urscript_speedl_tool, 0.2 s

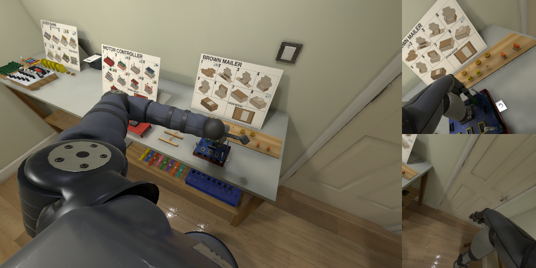R 545 291 -116, 0 100 0, 62 0 78, 96, tips 15 -12 123, 21 106 124, 4 106 125, -13 107 122, -28 104 102. L 92 558 408, -1 100 -1, -38 -1 -92, 6, tips 15 -32 124, 16 -61 125, 6 -45 62, -11 -43 56, -22 -42 51. Base. Head 38 50. Camera 622, 0 77 64, 100 0 0

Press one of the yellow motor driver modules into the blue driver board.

speedl(in_tool([0.000, 0.000, 0.000, 0.00, 0.00, 0.00]), a=5) # right
rq_move(0) # right
set_thumb([0.000, 0.000, 0.000]) # right
set_index([0.000, 0.000, 0.000]) # right
set_middle([0.000, 0.000, 0.000]) # right
set_ring([0.000, 0.000, 0.000]) # right
set_little([0.000, 0.000, 0.000]) # right
speedl(in_tool([-0.028, -0.028, -0.124, 0.00, 0.00, 0.00]), a=5) # left
rq_move(236) # left
set_thumb([-0.001, 0.005, 0.001]) # left
set_index([0.000, -0.006, 0.001]) # left
set_middle([0.000, 0.010, 0.023]) # left
set_ring([0.001, 0.002, 0.019]) # left
set_little([0.000, 0.005, 0.020]) # left
set_base([0.000, 0.000, 0.00])
set_head([0.00, 0.00])
